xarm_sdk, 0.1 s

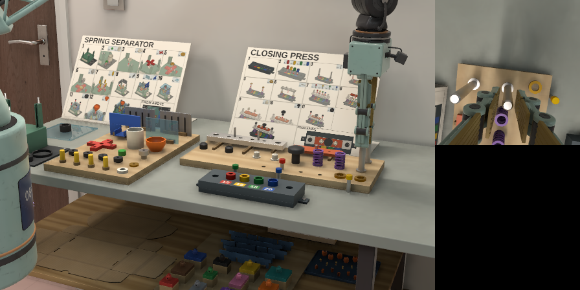R 950 97 115, 0 0 -100, -52 -85 0, 28. Base. Camera 387 -1381 579, 12 94 -30, 99 -13 0
arm.set_servo_cartesian([950.0, 96.7, 115.1, -180.0, -0.1, -31.5])
arm.set_gripper_position(134)
base.move(0.0, 0.0, 0.0)

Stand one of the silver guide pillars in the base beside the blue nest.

arm.set_servo_cartesian([950.1, 96.7, 115.5, -179.9, 0.0, -31.4])
arm.set_gripper_position(38)
base.move(0.0, -0.1, 0.0)
